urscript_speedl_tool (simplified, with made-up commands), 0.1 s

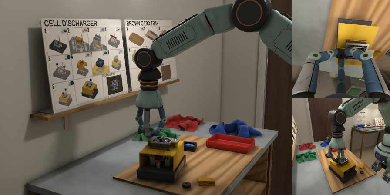R 8 353 1159, 0 100 -1, 73 -1 -68, 20, tips 0 -19 146, 16 9 146, -15 9 146. Base. Camera 495, 0 20 98, 100 1 0

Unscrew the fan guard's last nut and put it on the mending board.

speedl(in_tool([0.001, 0.000, -0.012, 0.00, 0.00, 0.00]), a=5)
rq_move(245)
set_thumb([0.000, -0.010, 0.000])
set_index([0.000, 0.000, 0.000])
set_middle([-0.015, 0.008, 0.009])
set_base([0.000, 0.000, 0.00])
